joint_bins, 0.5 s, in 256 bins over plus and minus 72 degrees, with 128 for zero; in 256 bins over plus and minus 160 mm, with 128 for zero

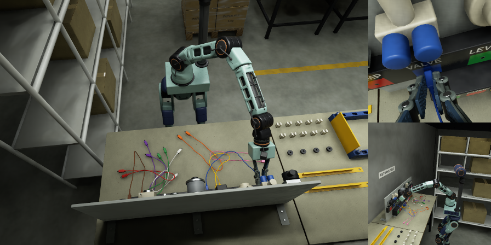R joints -48 47 -32 75 7 27 26, 731 293 194, 64 1 -77, 1 -100 -1, 13. Torso joints 376. Base. Camera 993 -42 1164, -53 2 -85, 9 100 -3

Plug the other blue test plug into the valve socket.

128 129 128 127 128 129 129 61 128 128 128 128
